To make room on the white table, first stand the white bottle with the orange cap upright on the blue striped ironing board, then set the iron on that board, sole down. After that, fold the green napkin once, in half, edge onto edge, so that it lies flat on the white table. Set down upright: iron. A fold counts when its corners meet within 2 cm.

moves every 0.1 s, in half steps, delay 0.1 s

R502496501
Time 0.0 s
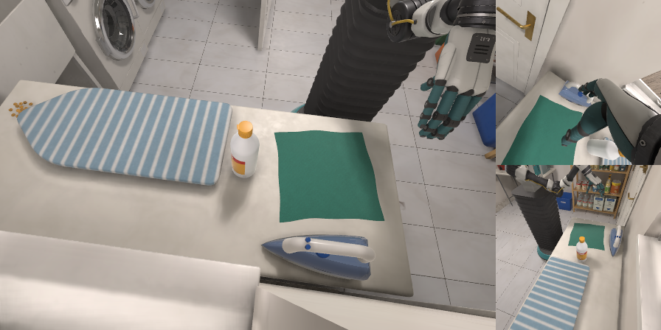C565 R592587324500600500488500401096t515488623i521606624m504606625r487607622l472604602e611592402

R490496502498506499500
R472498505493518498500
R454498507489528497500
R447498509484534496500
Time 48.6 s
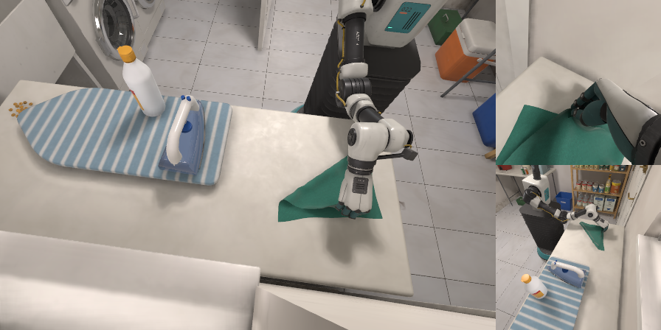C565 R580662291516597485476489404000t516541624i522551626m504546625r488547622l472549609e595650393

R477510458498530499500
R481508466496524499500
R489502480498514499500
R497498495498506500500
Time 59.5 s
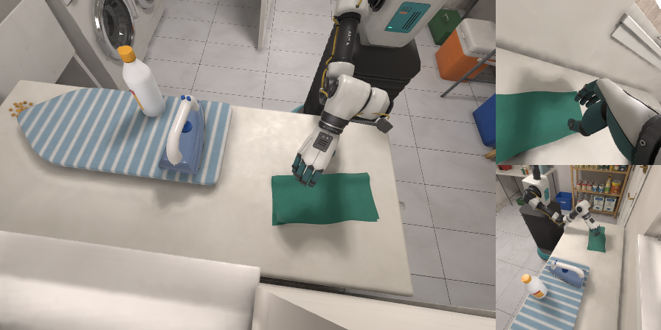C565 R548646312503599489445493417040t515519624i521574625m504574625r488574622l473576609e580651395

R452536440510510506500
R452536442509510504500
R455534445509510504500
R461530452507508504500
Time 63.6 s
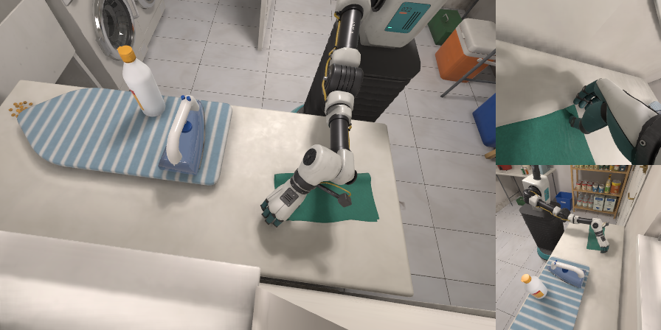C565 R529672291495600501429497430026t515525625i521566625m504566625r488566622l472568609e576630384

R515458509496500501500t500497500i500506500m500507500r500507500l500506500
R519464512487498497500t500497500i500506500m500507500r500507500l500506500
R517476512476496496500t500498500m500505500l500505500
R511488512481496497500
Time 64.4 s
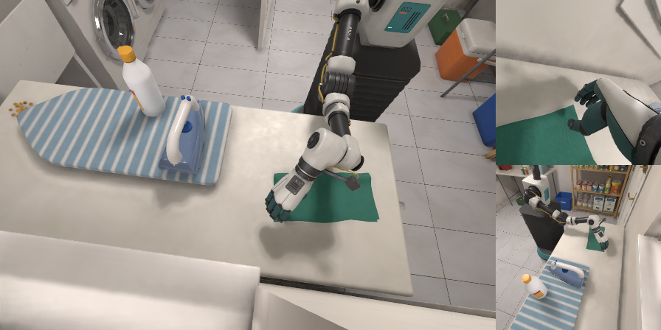C565 R533664293497599488430490429040t515519625i521574625m504574625r488575622l473577609e576641389

R494490501
R480482503502498500500
R461476501504498499500
R440482500506496499500
R428494501506496499500
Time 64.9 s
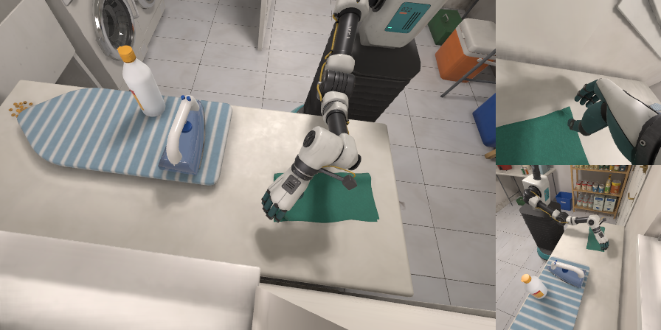C565 R529662293498599489431491429040t515519625i521574625m504574625r488575622l473577609e574638388

R424498500506496499500
R436498501504496499500
R457494502502498500500
R476496502502498500500
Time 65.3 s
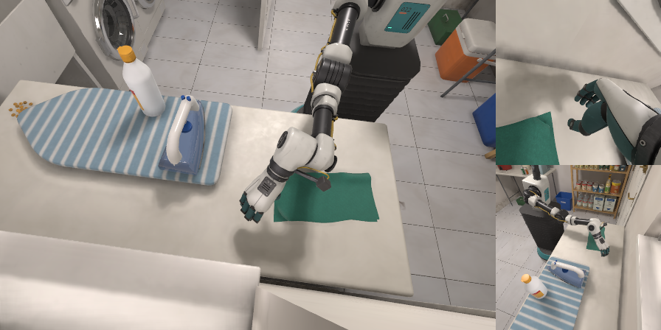C565 R514662292500600494433495426040t515519625i521574625m504574625r488575622l473577609e566625386

R482494500
R485494506e489398488
R492496510500500500500e493418496
Re498458499
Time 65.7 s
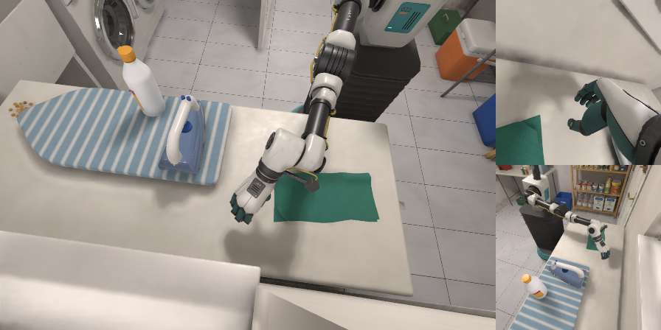C565 R509662292500600495433496426040t515519625i521574625m504574625r488575622l473577609e563610384

hold
hold
R506496507
hold
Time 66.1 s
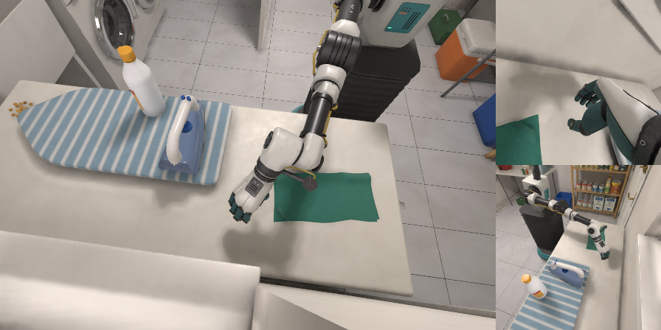C565 R508662292500600495433496425040t515519625i521574625m504574625r488575622l473577609e563604383

hold
hold
hold
R516496504502500500500
R525496502503502497500e510532498
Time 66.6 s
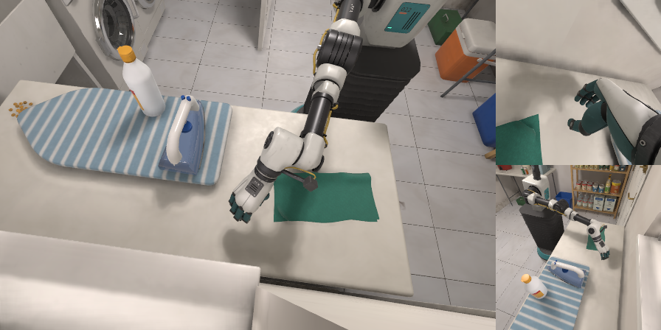C565 R508662292500600495433496425040t515519625i521574625m504574625r488575622l473577609e563603383

R532496502503502497500e512572499
R535498508505502497500e511584503
R537498509505502497500e514556505
R555496507507504494500e521530501
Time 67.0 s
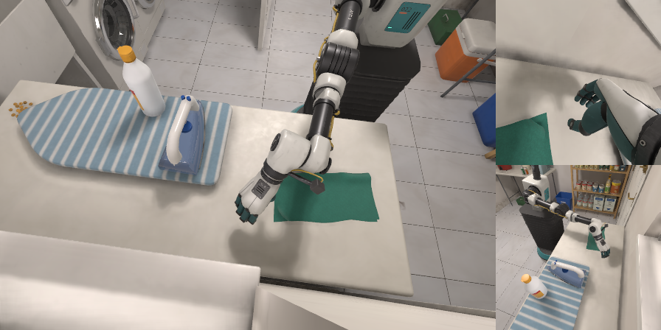C565 R514662292502600498432500426040t515519625i521574625m504574625r488575622l473577609e565614383

R576494506508504492500
R581508504508504490500
R567524504508504492500
R540536504
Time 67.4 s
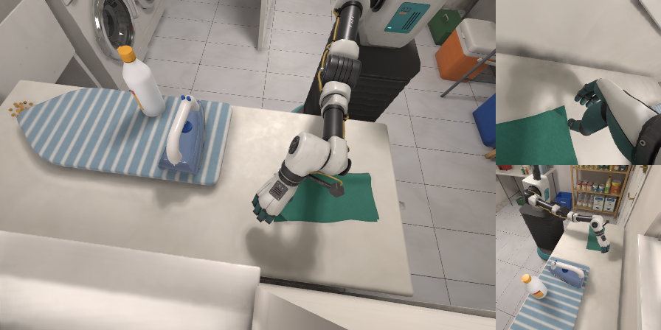C565 R527663293508600503431507428040t515519625i521574625m504574625r488575622l473577609e571622383

R517542504
R507532504
hold
R503496503
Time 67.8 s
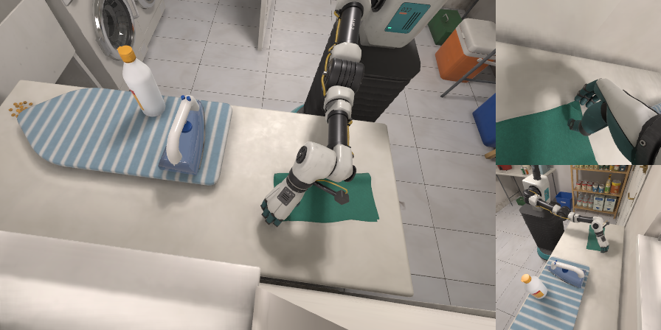C565 R531671293510599505430511429040t515519625i521574625m504574625r488575622l473577609e573624383

hold
hold
R514496515
R525494527
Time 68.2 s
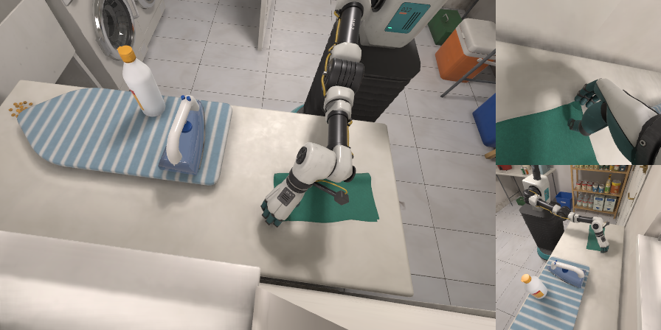C565 R532671293510599505430510429040t515519625i521574625m504574625r488575622l473577609e573624383

R528496530
R520488524
R519484520
R522478521
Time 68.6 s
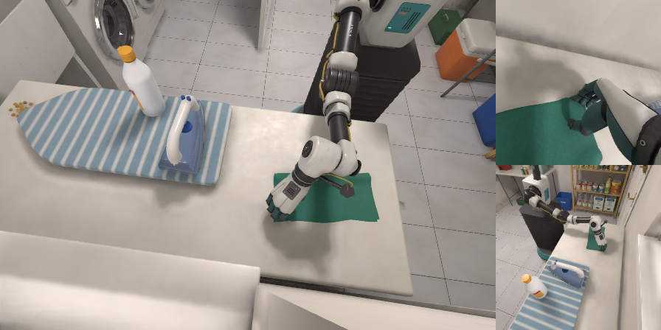C565 R536671297509599505430510429040t515519625i521574625m504574625r488575622l473577609e575636387

R525452516
R523422509
R507424496499500502500
R486456487495500505500
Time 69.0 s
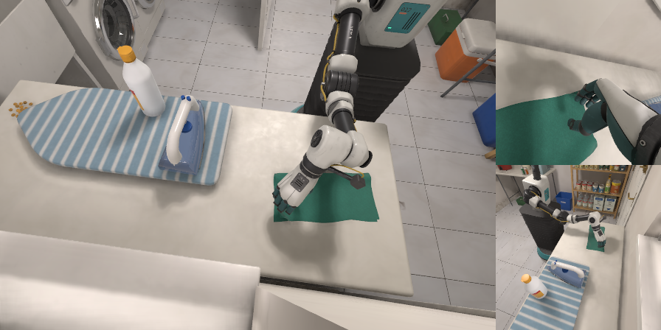C565 R540662300509599505430510429040t515519625i521574625m504574625r488575622l473577609e577637387

R460494473492500508500
R441512461488500511500
R438518458488500511500
R446518464490500509500
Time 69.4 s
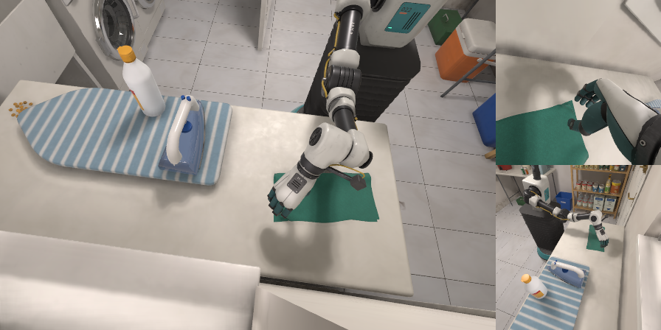C565 R533659294504600500430503429040t515519625i521574625m504574625r488575622l473577609e575630385

R466510478493500506500
hold
hold
hold
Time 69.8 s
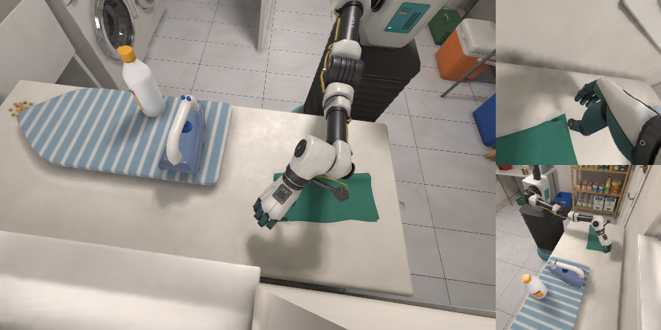C565 R525662288500600496430497429040t515519625i521574625m504574625r488575622l473577609e572621383

hold
hold
R503496505
R504496507
hold
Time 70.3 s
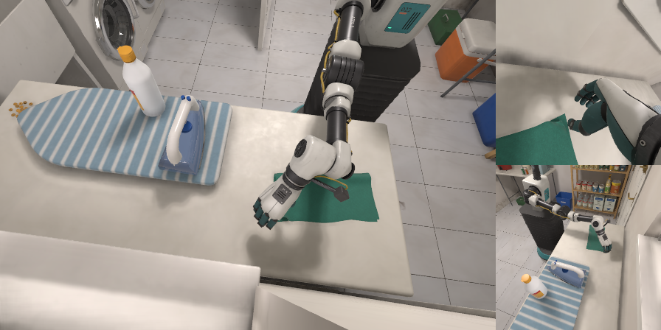C565 R525662288500600495430497429040t515519625i521574625m504574625r488575622l473577609e572621383

hold
hold
R507514504491500504500
R514530505483500506500
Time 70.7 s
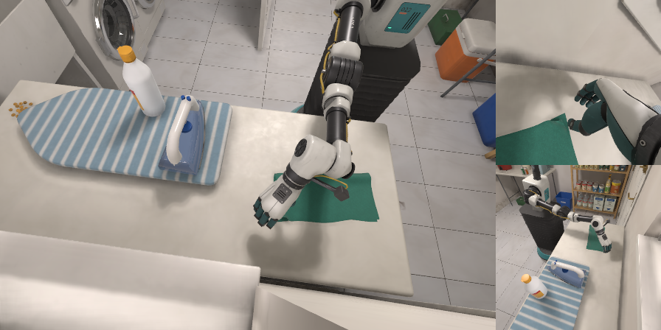C565 R525662289500600495430497429040t515519625i521574625m504574625r488575622l473577609e572622383

R514540507483500506500
R507530504486500503500
R502522501
R500514500
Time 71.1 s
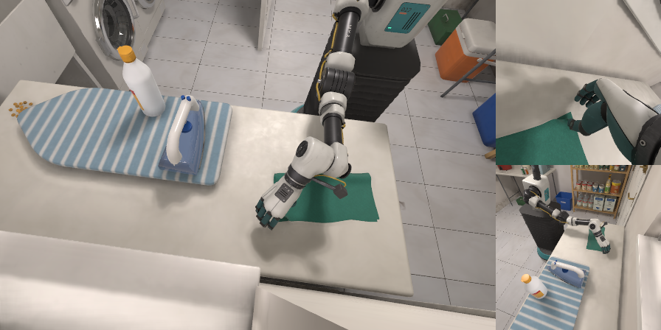C565 R526669289497599485430487430040t515519625i521574625m504574625r488575622l473577609e573637388

R500506498
R498502499
hold
R500494502
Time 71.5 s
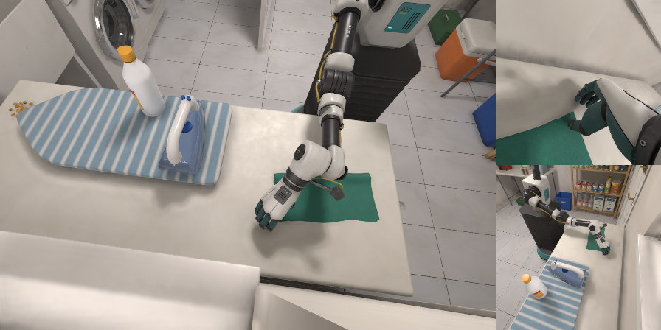C565 R526671288497599484430487430040t515519625i521574625m504574625r488575622l473577609e573636388

R500484502
R500470502
R499450504506500500500
R498438507512500499500
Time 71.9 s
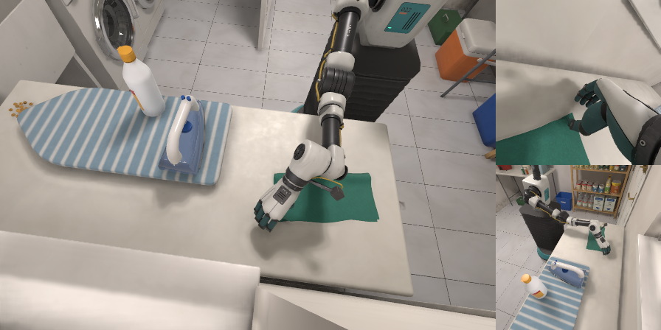C565 R525669287497599484430487430040t515519625i521574625m504574625r488575622l473577609e573635387

R500452506
R501478506506500499500
hold
R502494501500500500500
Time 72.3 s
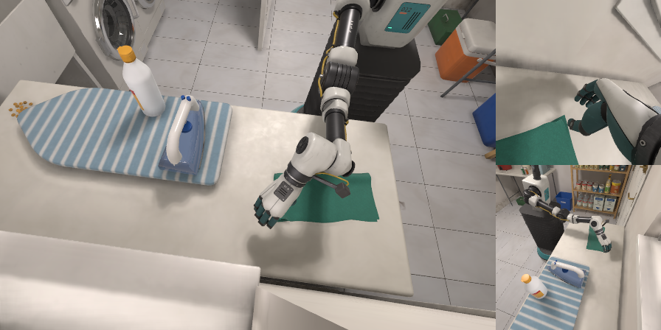C565 R525661288498600490430491429040t515519625i521574625m504574625r488575622l473577609e572628385

hold
hold
R516474516t500495500i500505500m500505500r500505500l500505500
R531456532
R542444545498498500500t500486500i500514500m500514500r500513500l500511500
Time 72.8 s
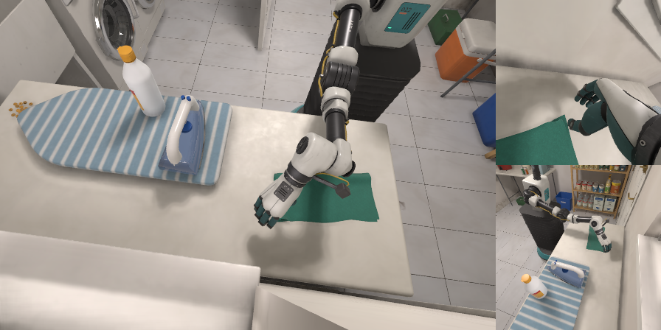C565 R525660289498600490430492429042t515519625i521575625m504575625r488576622l473578609e573629385

R548450552500494498500t500496500i500504500m500504500r500504500l500504500
R555456556500488498500t500487500i500513500m500513500r500513499l500510498
R556464558497484497500t500495500i500504500m500504500r500504499l500504499
R558466560497484497500t500486500i500513500m500513500r500513500l500512496
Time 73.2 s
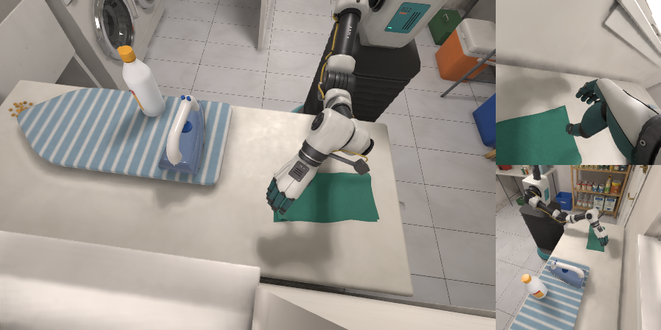C565 R534650298499599489433491427062t515509625i521586625m504586626r488586622l473587609e576641389

R558468560497484497500t500493500i499506500m500506500r500506500l500506498
R560468559497482497500t500489499i499509500m500512500r500510500l500508496
R558470560497482497500t500493499i500507500r500508500l499506497
R550472551497486497500t500492498i500508499m500509499r500509500l499507496
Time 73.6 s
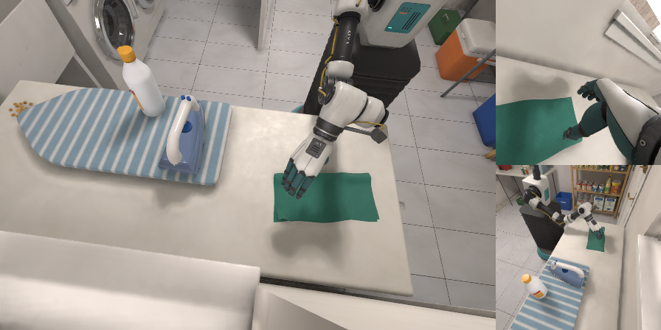C565 R545645310502599486441490420087t515496625i521598626m504598626r488598622l472598606e580650394

R541476541499488496500l500504498
R525484525
hold
hold
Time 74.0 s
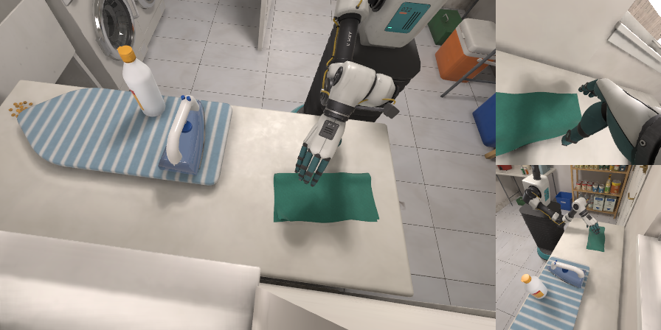C565 R553640318505599485448489416096t515488623i521605624m504606625r488607622l472604602e583654396

hold
hold
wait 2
R502496500
hold
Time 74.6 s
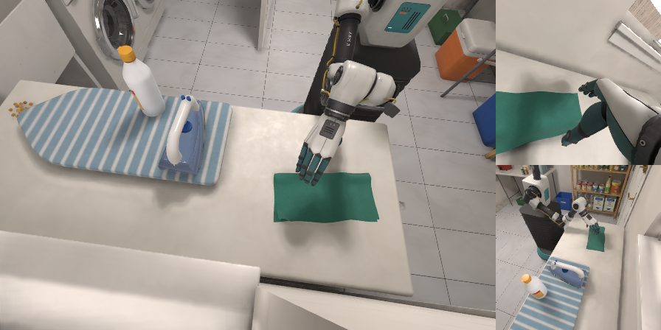C565 R553640318505599485448490415096t515488623i521605624m504607625r488607622l472604602e583653396

hold
hold
hold
hold
